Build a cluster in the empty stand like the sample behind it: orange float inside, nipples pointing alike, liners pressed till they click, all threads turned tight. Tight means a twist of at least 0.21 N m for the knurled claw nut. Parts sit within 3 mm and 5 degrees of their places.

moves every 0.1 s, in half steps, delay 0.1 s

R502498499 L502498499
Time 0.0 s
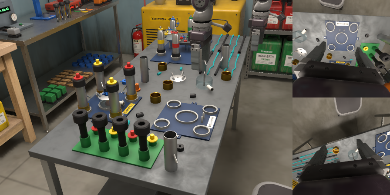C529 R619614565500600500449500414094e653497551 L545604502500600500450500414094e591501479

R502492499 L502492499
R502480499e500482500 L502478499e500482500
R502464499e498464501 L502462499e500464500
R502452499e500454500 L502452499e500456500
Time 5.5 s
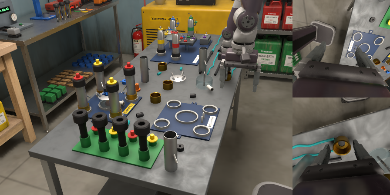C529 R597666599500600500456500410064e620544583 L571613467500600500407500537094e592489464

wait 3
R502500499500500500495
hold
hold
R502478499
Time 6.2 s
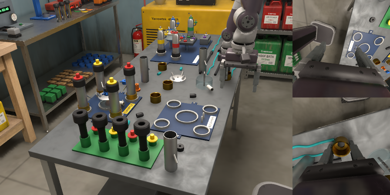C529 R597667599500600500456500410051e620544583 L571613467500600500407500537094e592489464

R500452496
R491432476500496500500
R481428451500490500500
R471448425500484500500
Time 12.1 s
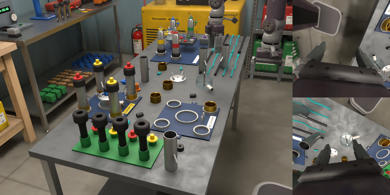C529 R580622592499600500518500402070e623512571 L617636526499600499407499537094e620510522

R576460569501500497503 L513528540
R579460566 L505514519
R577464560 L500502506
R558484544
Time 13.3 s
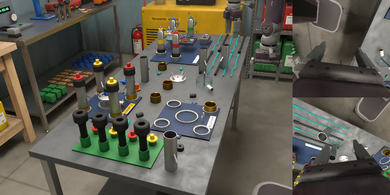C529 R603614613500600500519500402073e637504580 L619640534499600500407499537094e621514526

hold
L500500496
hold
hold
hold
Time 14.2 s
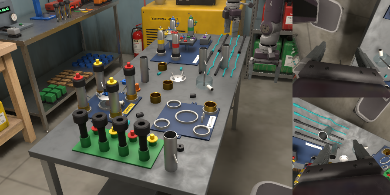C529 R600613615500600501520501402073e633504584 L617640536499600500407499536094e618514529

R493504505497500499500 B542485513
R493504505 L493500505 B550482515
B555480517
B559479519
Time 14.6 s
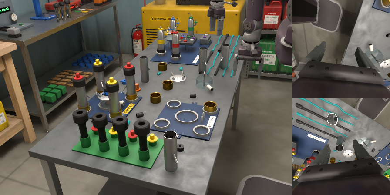C529 R579614629500600500524500403073e615504599 L600640551499600500405499532094e602514543

B561478520
B561478519
B558479518
B553481517
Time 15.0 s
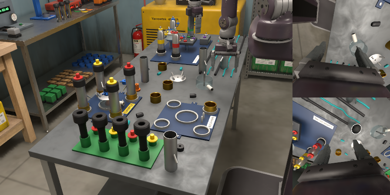C529 R553614645500600499529499404073e591504617 L578641568500600500404500526094e581514560

B546483515
B537487512
B527490508
B516494505
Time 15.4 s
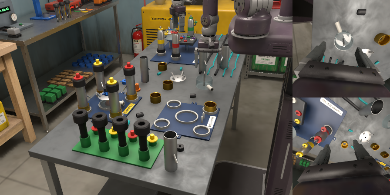C529 R536614654500600499533499406073e576504627 L564641579500600500403500523094e568514570

hold
hold
hold
hold
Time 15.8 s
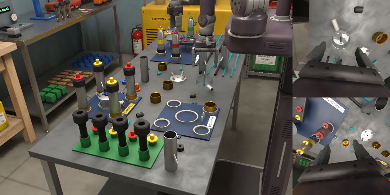C529 R536614654500600500533500406073e574504628 L564640579499600500403499522094e567514571

hold
hold
hold
hold
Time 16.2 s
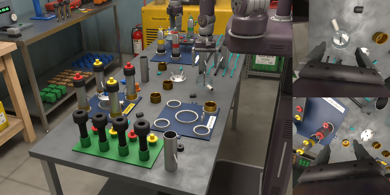C529 R535614655500600499533499406073e574504628 L563641579500600500403500522094e566514571

L503518495500504500500
L503542495500506500500
L503558495500508500500
L503562497502508500500
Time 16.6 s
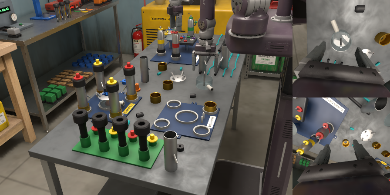C529 R535614655500600500533500406073e574504628 L563648579500600499403500526094e566522572

L503550497502506500500
L503536497
L502530498
L500526498
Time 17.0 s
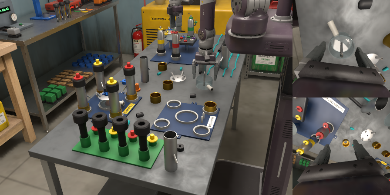C529 R535614655500600500533500406073e574504628 L564658579500600500404500529094e567532571

L500524498
L502522498500500500486
L502514498
hold
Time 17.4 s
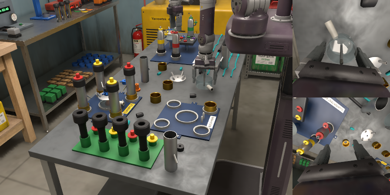C529 R535614655500600500533500406073e574504628 L564663579500600500404500529085e567536571

hold
hold
L502504498500500500495
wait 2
L501478496
L499450494
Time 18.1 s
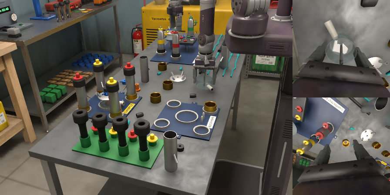C529 R535614655500600500533500406073e574504628 L564661579500600500404500529085e567535570

L486428483500494500500
L471426461500486500500
L451448437500478500500
L437478418500470500500
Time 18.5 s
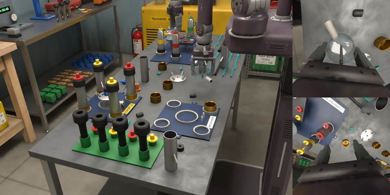C529 R535614655500600500533499406073e574504628 L557648572500600500402500520085e562521562

L433494408500466500500
L437498401500464500500
L445498397498464502500
L452498394498464502500
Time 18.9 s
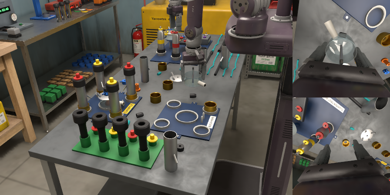C529 R535614655500600500533500406073e574504628 L543647552501600501400501494085e552521544

L459498390498464500500
Re498500500 L467500386500464500500e460498419
L473500385500464502500e464498418
Re500500500 L481498385500464500500e465498417
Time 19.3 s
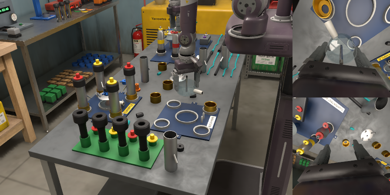C529 R535614655500600500533500406073e574504628 L534646530500600501405500468085e547520524

L489498386500466500500
L494502391498468500500
L498512416498476500500
L501520449500484500500
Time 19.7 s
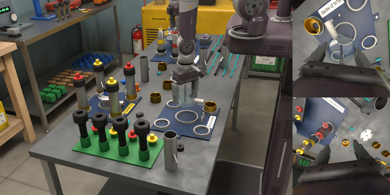C529 R535614654500600500533500406073e574504628 L532647508500600500414500448085e543521508

L501514477
L502504491
Le495500497
L504498499500500500500e494498499
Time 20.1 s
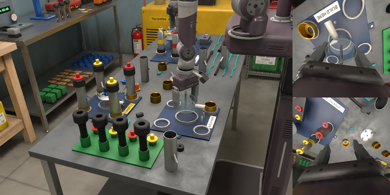C529 R535614655500600500533500406073e574504628 L532649505500600500416500445085e543523506

Le492498500
hold
hold
hold
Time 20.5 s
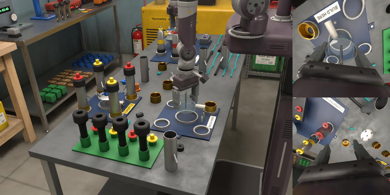C529 R535614655500600500533500406073e573504628 L532649505500600500416500445085e542523506

L502496502
hold
L502498502
hold
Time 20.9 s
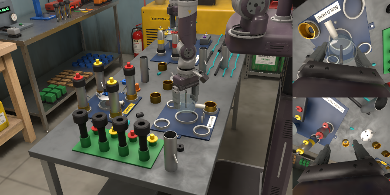C529 R535614655500600500533500406073e573504628 L532649506500600500416500445085e542523506

hold
hold
L504510499
L508530500
L508540500
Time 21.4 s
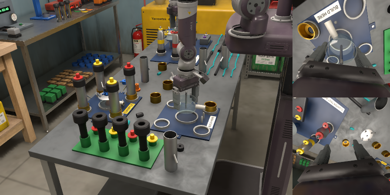C529 R535614655500600500533500406073e573504628 L533652506500600500416500445085e541526506

L506538499
L504532499
L502526500
L502518500
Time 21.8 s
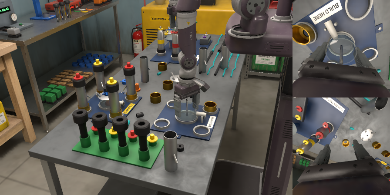C529 R535614655500600500533500406073e573504628 L533660506500600500416500445085e540533506

hold
hold
hold
L502498500
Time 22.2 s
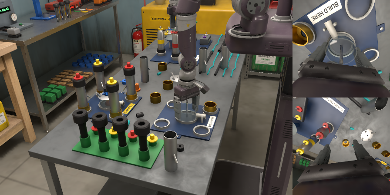C529 R535614655500600500533500406073e573504628 L533661506500600500416500445085e540534506

hold
R502498500
hold
L502498500500500500510
hold
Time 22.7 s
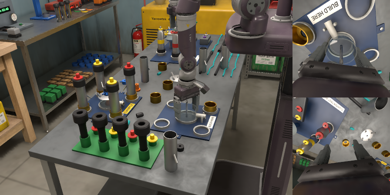C529 R535614655500600500533500406073e573504628 L533661506500600500416500445090e540534506

hold
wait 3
R485510489e502500500 L502480500e490480500
R465528479 L501458504
R453554471 L488442519500498500500
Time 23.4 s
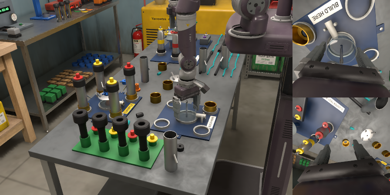C529 R533616653500600500533500406073e570507628 L533658506500600500416500445094e539530507

R448576470 L472438539500498500493
R451588472500502502500 L456458561
R453592473 L445484576500500500488
R455594473 L438498583
